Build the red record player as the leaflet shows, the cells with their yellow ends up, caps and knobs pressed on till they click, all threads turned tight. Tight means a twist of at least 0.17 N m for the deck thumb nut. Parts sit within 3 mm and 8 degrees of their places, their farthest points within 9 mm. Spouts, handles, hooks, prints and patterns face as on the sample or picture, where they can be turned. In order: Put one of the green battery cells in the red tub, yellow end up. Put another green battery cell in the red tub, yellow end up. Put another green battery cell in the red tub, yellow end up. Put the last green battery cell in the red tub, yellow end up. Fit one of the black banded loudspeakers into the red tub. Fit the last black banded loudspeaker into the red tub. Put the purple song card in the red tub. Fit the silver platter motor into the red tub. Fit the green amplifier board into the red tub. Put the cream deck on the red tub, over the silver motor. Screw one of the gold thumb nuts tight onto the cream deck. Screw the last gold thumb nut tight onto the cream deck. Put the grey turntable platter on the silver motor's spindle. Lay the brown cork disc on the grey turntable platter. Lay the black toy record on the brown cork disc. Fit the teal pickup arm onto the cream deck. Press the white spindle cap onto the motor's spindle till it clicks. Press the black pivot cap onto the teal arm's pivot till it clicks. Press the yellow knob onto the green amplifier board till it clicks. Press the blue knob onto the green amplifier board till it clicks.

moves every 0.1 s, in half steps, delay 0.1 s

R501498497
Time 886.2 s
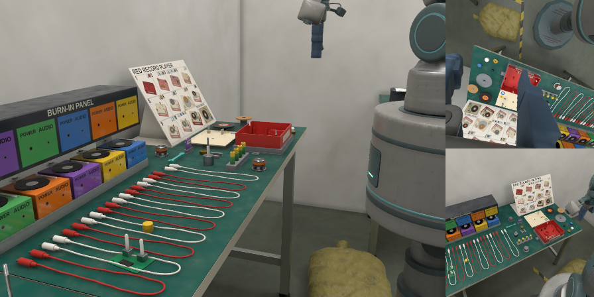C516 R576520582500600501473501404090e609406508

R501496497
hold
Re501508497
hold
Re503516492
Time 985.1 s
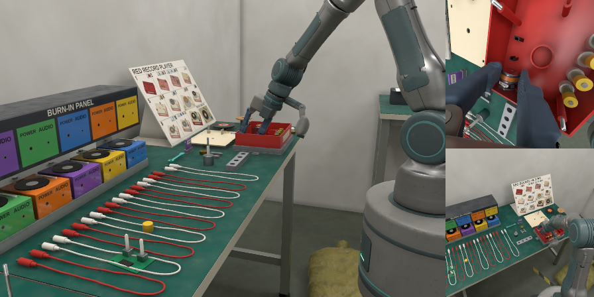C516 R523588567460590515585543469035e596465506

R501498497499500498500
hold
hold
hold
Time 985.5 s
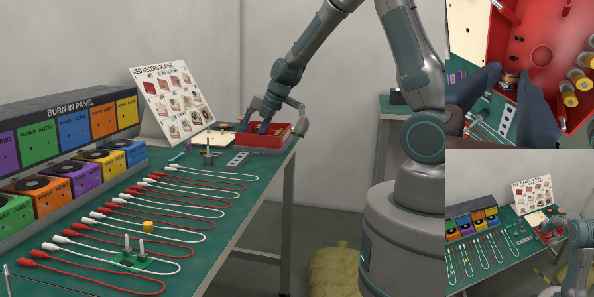C516 R522588567461591515585542468035e596466506

R501498497500500500510
R501498497500500500504
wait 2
R505492496
R509480494
R509458496
R507438497
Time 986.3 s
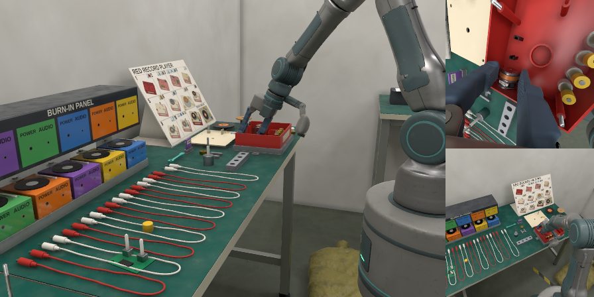C516 R523587567461591515585542468039e597465505

R491430510497508499500
R468438532490520497500
R444458555485532495500
R430480569481542495500
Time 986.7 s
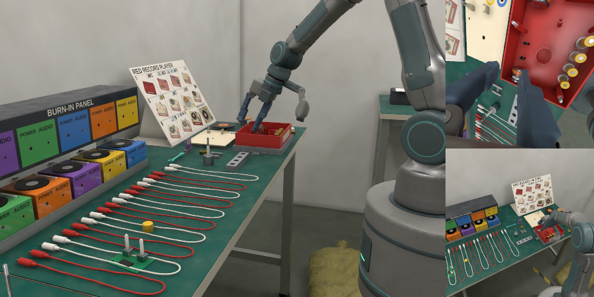C516 R521575569462591515583541462039e599463501

R423494567478550494500
R417498561475556493500
R415498545477560492500
R416496527479562491500
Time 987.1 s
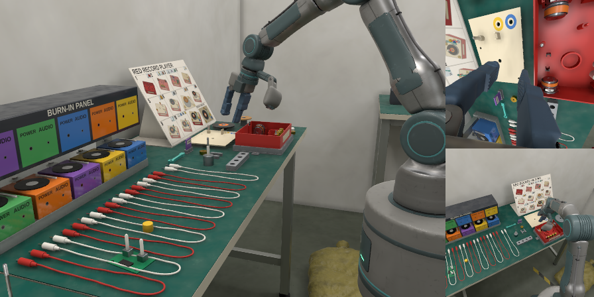C516 R506573583472595511567528431039e586473514

R419496502481564490500
R423496479481564490500
R427498456483564490500
R433496434487564488500
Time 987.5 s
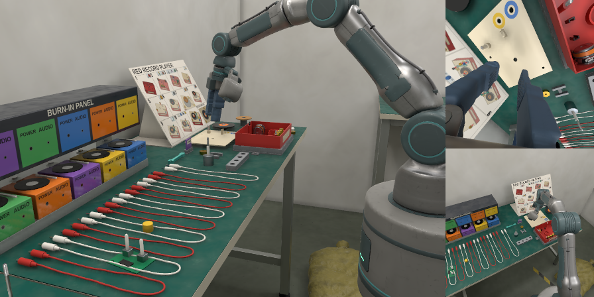C516 R489573585483598506531511406039e570485521

R439498417489562487500
R447498405491558488500
R457502407492550490500
R466506415492542490500
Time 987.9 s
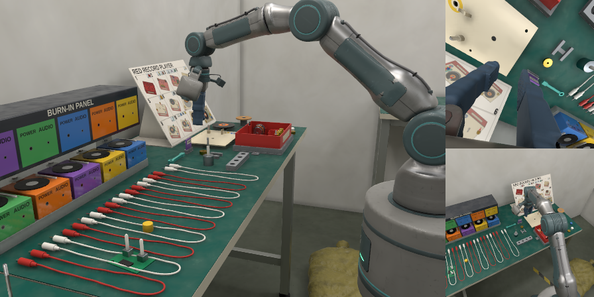C516 R476573570494600502489501401039e559493517

R475514437495530493500
R486522460497518497500
R495524483
R500518494498502501500
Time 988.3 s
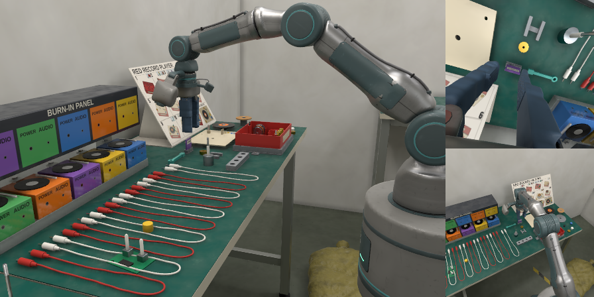C516 R470576556499600499466499406039e554495513

R501510497
hold
hold
hold
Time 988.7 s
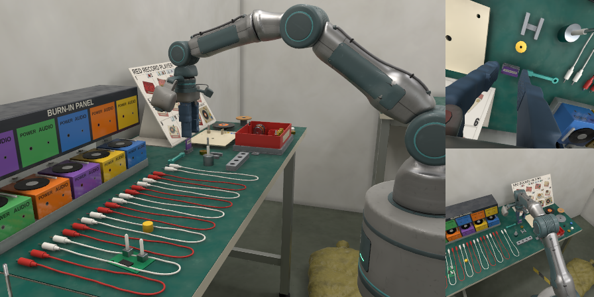C516 R470579556499600498466498406039e553496513

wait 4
R503502497500500500506
R503508497
R502520495
R501528497
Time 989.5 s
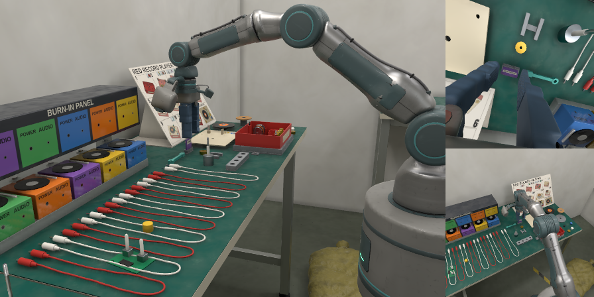C516 R470580556499600498466498406040e553496513

R502530499
R503524503
R503512501
hold
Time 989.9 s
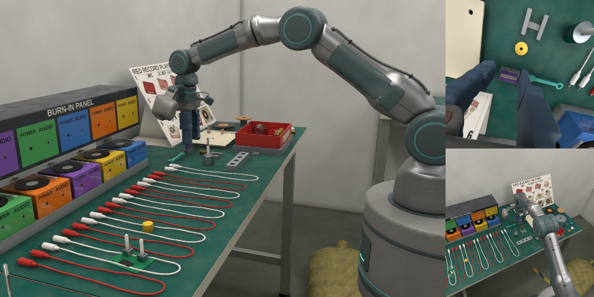C516 R470586556499600498466498406045e552498513

hold
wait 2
R502498499500500500460
R502498499500500500460
R502498499500500500460
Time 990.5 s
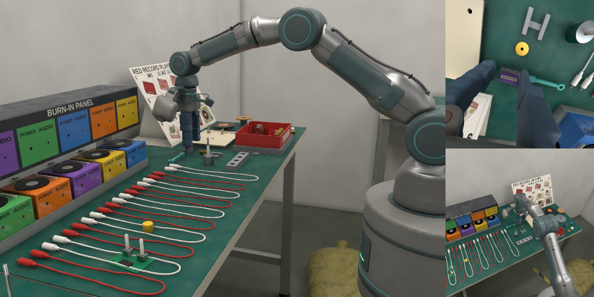C516 R470587556499600498466498406041e552498513

R503496497500500500465
hold
hold
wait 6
R501482497
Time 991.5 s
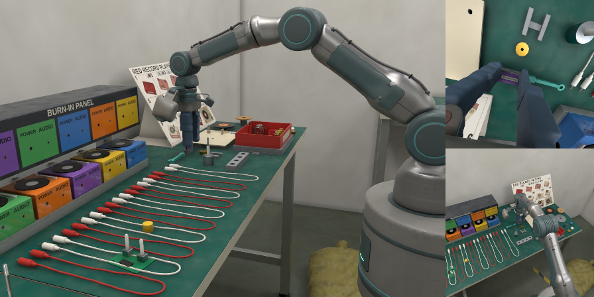C516 R471587556499600498466498406035e552498513

R503466497
R508442499
R518430502
R542422513
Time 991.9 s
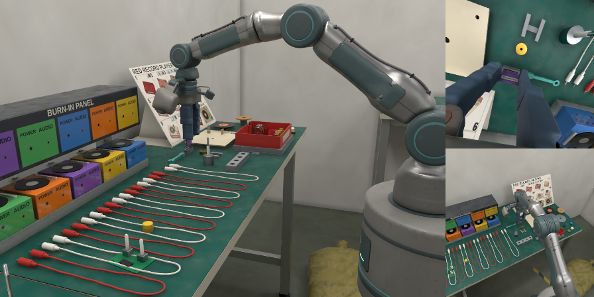C516 R471579556499600498466498406035e554496513

R570428524
R593448534
R605470536502500499500
R607488537
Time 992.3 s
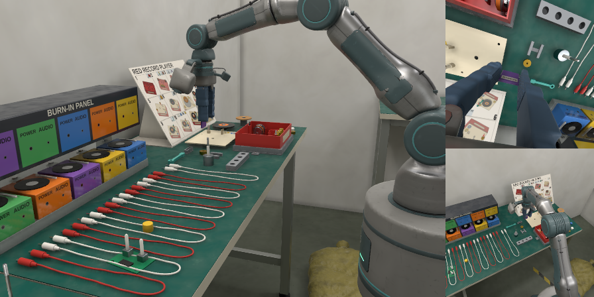C516 R486567562499600498466498406035e564486512

R609494536
R609498536
R609502536
R597508532
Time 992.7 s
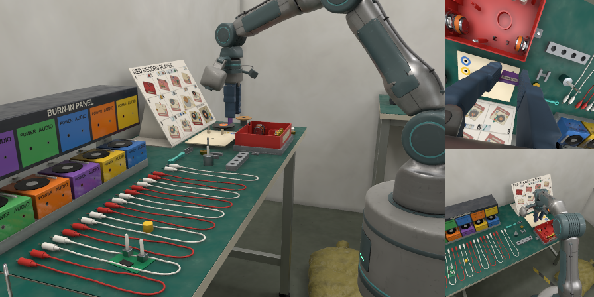C516 R508566569499600499466498406035e578476512

R582518528
R552526516
R522530506
R504526499
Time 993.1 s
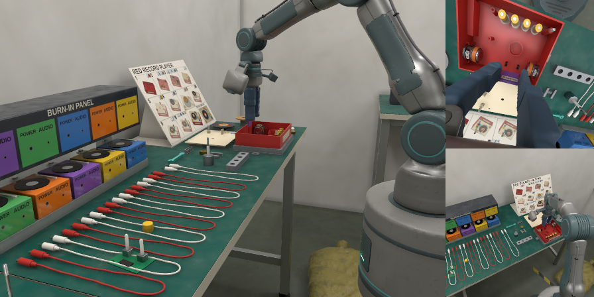C516 R522571574499600499466498406035e586472512

R501518497
R501506497501500502500
hold
R501496497
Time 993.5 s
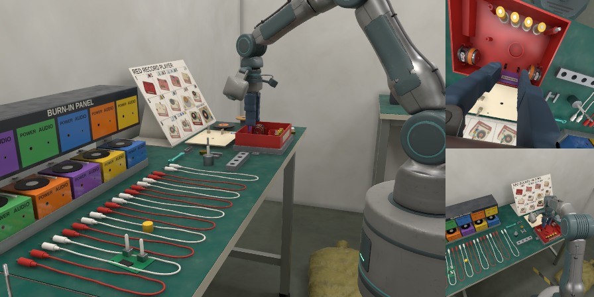C516 R522575575499600499466499406035e585473513

hold
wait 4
R501506497
R499516498497500499500
R499522498
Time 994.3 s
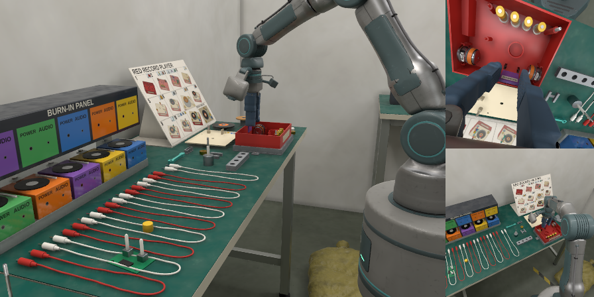C516 R522575574499600499466499406035e585473513

R500520500
R502514499
R501508497
R501506497
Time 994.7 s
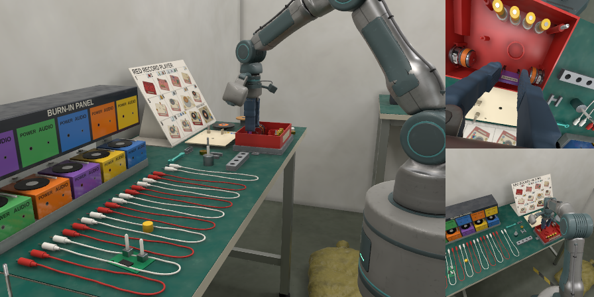C516 R522580575499600498466498406035e583474515

R501506497
hold
hold
hold
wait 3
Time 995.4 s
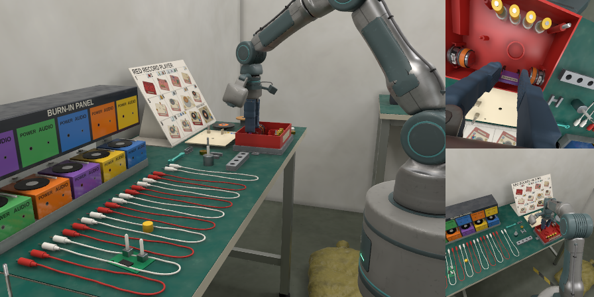C516 R522580575499600498466498406035e583475515

hold
hold
R503502497
hold
R505502496
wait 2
R503500497
hold
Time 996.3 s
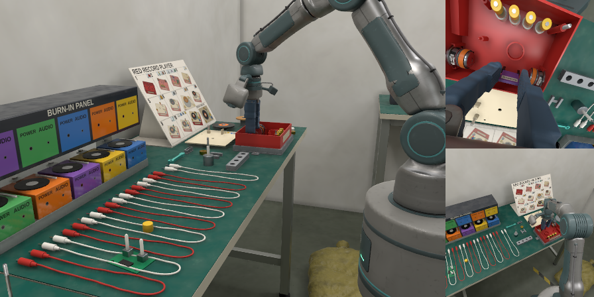C516 R522581575499600498466498406035e583475515

hold
R504496499
hold
hold
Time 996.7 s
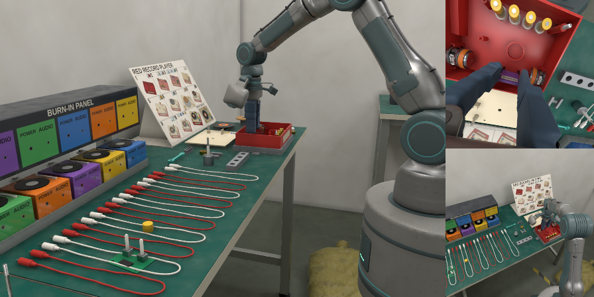C516 R522581574499600498466498406035e583474515

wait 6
R501504497
R499512498
R499518498
R499516498
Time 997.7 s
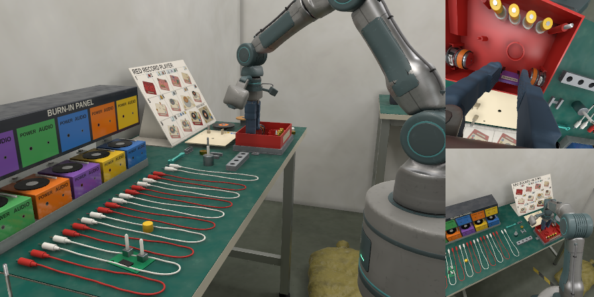C516 R522582574499600498466498406035e583475516

R501510497
R501504497
hold
hold
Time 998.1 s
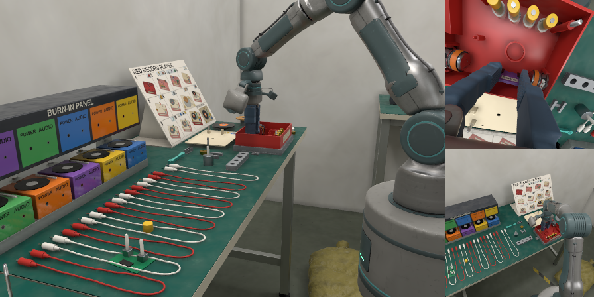C516 R522585574499600498466498406035e582476517

hold
R501496497500500500510
R501496497500500500505
hold
hold
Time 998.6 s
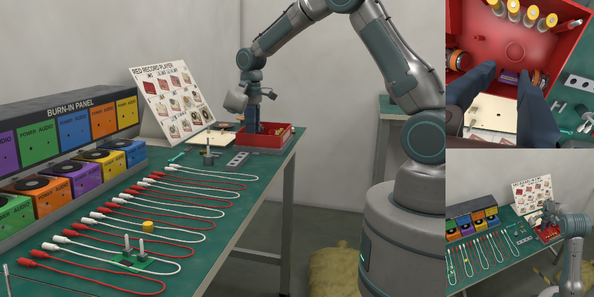C516 R522585574500600498466498406042e582476517

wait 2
R501498497
hold
R501490497
R501476497
R501454497
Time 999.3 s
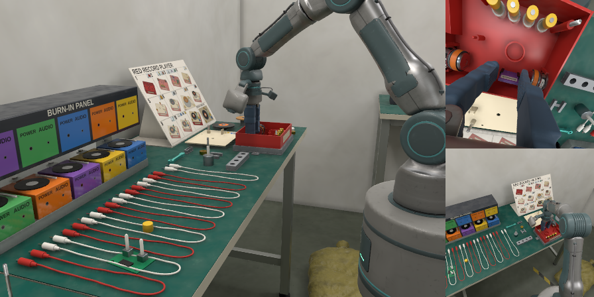C516 R522584574500600498466498406040e582476516

R501432497
R496418489
R483414472
R464434448
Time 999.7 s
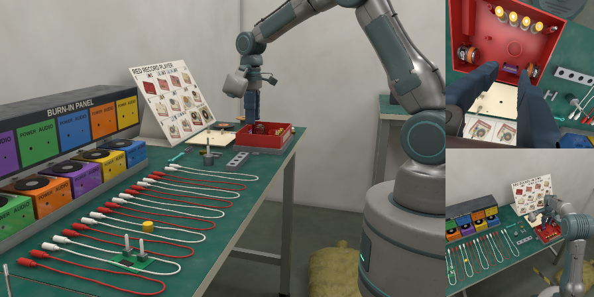C516 R521571573499600498466498406040e585473513

R448466424
R438492410
R435498407
R435498407
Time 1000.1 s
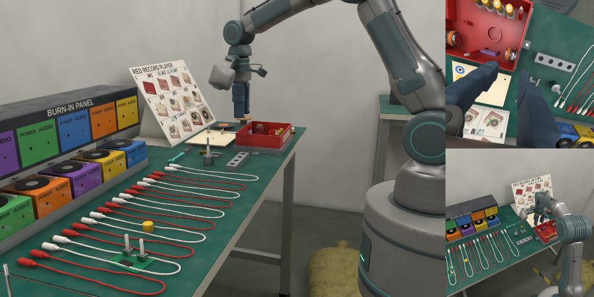C516 R510565558500600498466498406040e583470506

R437498407
R437498407
R437496407
R439506412
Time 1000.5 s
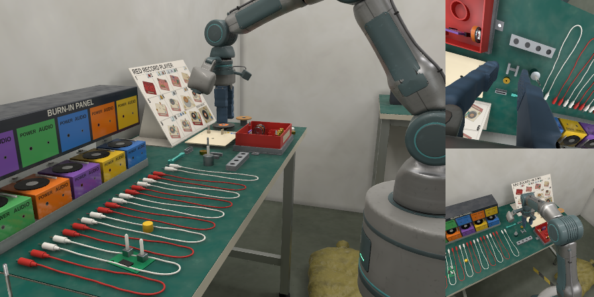C516 R497565540500600498466498406040e578471500

R441522418
R456544438
R479564468
R497566493
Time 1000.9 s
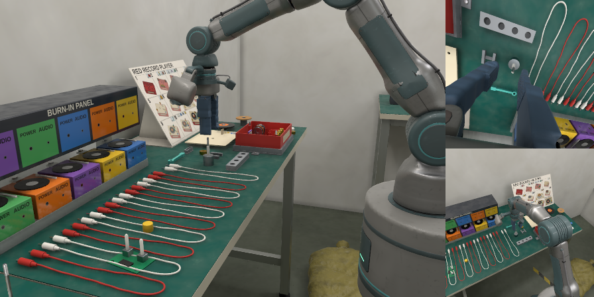C516 R486571525500600498466498406040e571474495

R504554500
R504534500
R504520499
R502510499
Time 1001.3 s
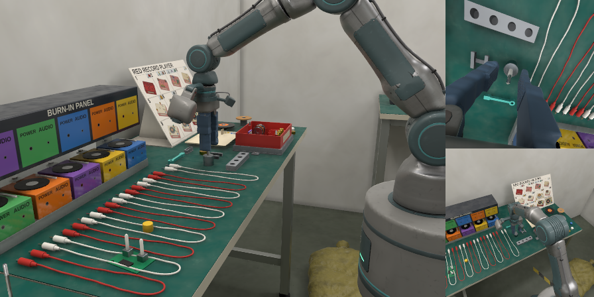C516 R486581525500600498466498406040e567476496

hold
R502500499
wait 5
R501498502
hold
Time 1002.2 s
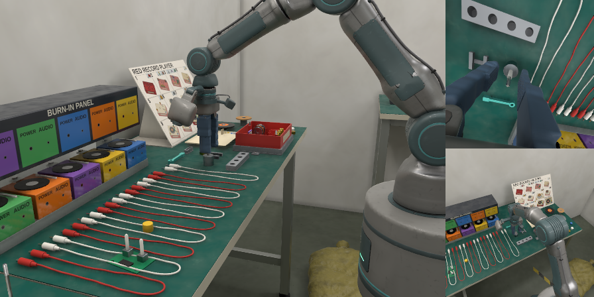C516 R486583525499600498466497406040e567477496

hold
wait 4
R501502497500500500504
R500508496
R500520496
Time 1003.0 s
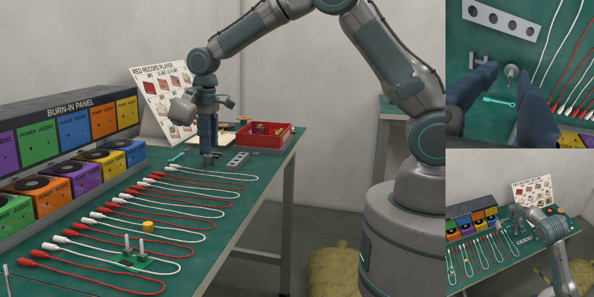C516 R486583525499600498466497406040e567477496

R501528497
R503530501
R503522503
R503512503
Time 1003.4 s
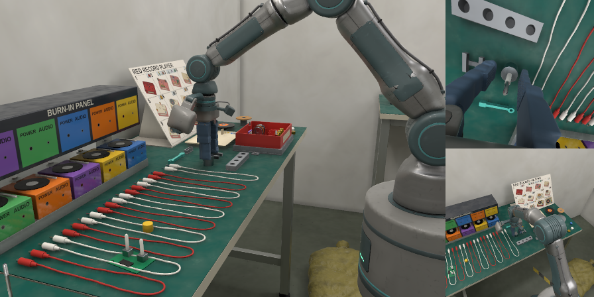C516 R486588525500600497466498406044e565479497

R503502501
hold
hold
R502498499501500502460
R502498499501500502460
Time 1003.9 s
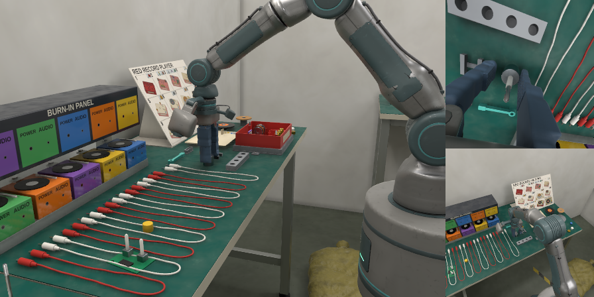C516 R486590525499600498466497406044e564479497

R502496499500500500460
hold
R501498497500500500469
hold
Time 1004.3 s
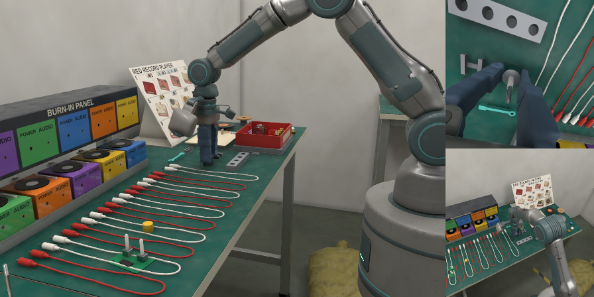C516 R486590525499600498466498406030e564479497

hold
hold
R502484499
R503468501
R507446508
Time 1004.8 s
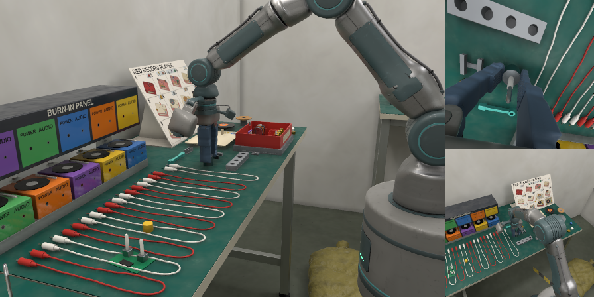C516 R486590525499600498466498406030e565479497

R517432517
R535426533
R553434552
R568454568
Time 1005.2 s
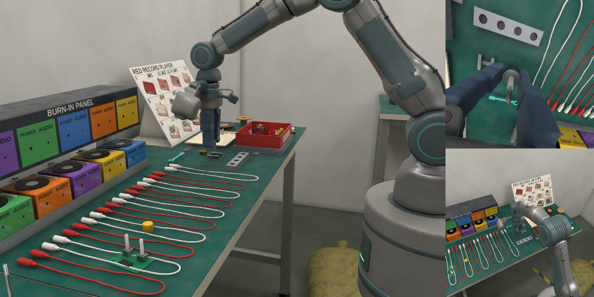C516 R489577529499600498466497406030e571474497

R573472574
R576488577
R576496577
R578498577
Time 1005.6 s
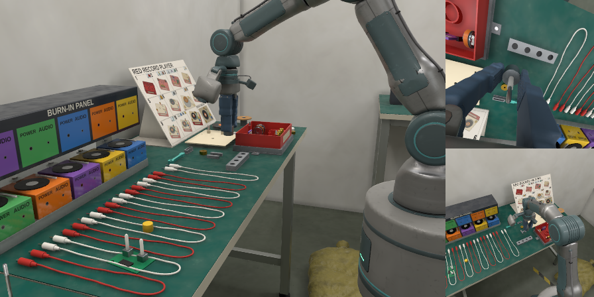C516 R503571543499600497466497406030e580470500

R577498575
R577498575
R575500574
R565504567
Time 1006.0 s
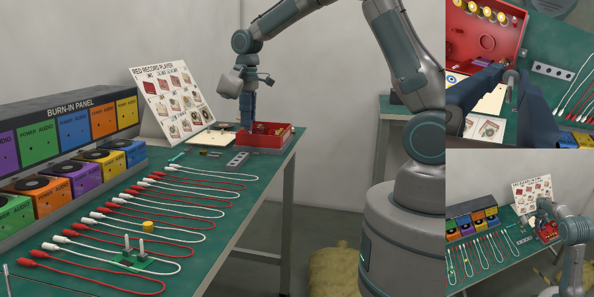C516 R519571559499600497466497406030e587468505

R556510555
R538516536
R523518521
R509516507
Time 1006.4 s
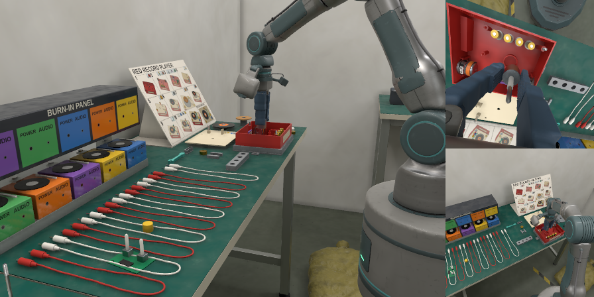C516 R530574571499600497466497406030e591469510

R504512500
R501506497
hold
hold
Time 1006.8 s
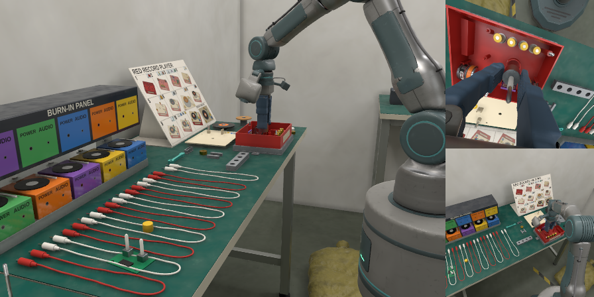C516 R531577572499600498466498406030e590470511

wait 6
R501510497498500501500
R503524497496500500500
R504532499
R502528499
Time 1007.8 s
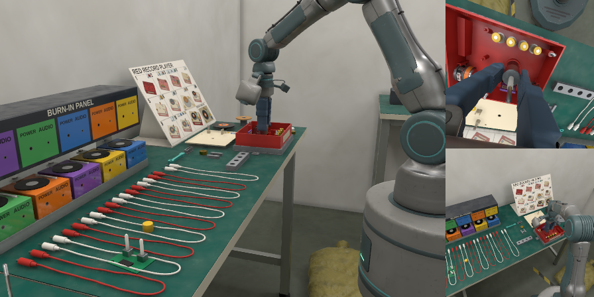C516 R531580572499600496466496406030e589471513

R501520497
R501512497
R501506497
R501504497
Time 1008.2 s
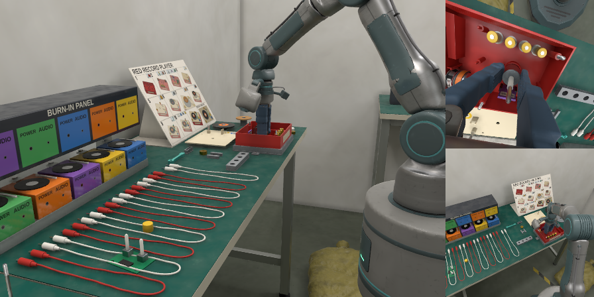C516 R531585572499600496466496406030e588472514

R501502497
hold
hold
hold
R501504497
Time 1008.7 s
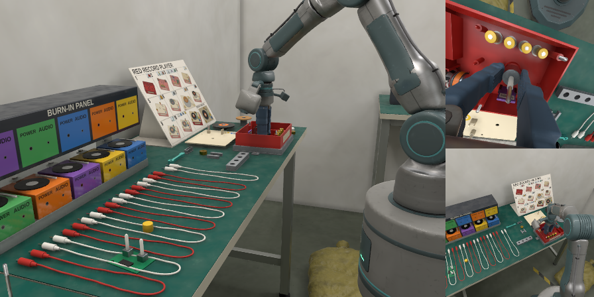C516 R532586572499600496466496406030e587472515

R501510497
R501510497
R502504499
hold
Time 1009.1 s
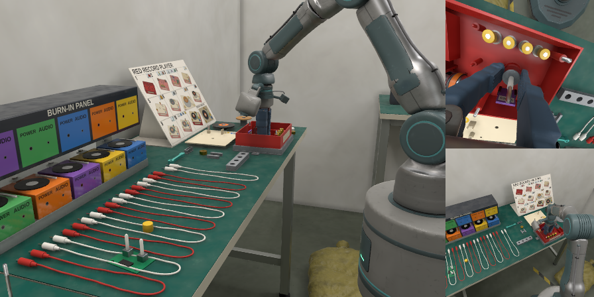C516 R531588572499600496466496406030e587473515

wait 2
R501498497500500500510
R501498497500500500507
R500498496
hold
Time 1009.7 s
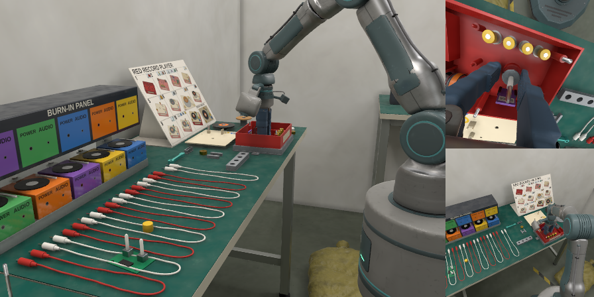C516 R532588572499600496466496406040e587473515

hold
hold
R501490497
R501476497
R501452497
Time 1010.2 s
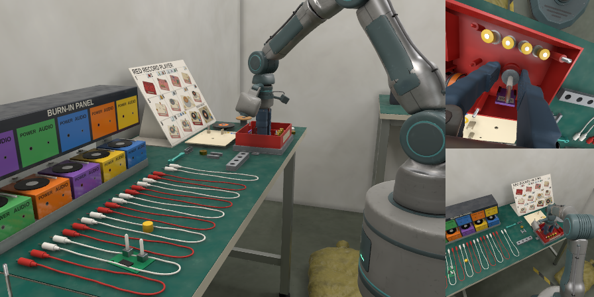C516 R531588572499600496466496406037e587473515

R502426499
R498408490500502500500
R491400478500506500500
R479414452500514500500
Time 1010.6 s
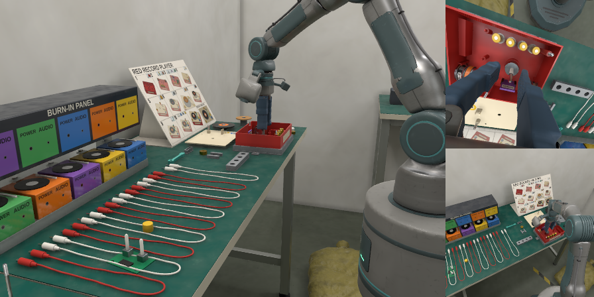C516 R531575572499600496465496406037e591469511

R468444425502522499500
R458474400502528499500
R453490392500530500500
R453496392500532500500
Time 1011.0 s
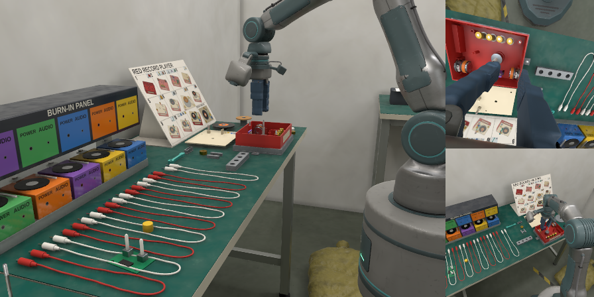C516 R525562558499600497453497412037e593465501

R453498394500532500500
R455500393500532500500
R455498393498532501500
R453498394498532501500
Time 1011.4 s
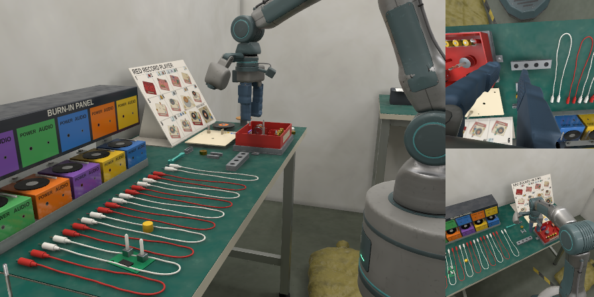C516 R515562537499600498434498425037e592463493

R453498394501532502500
R453500394501530502500
R453498394500530500500
R453498394498532501500
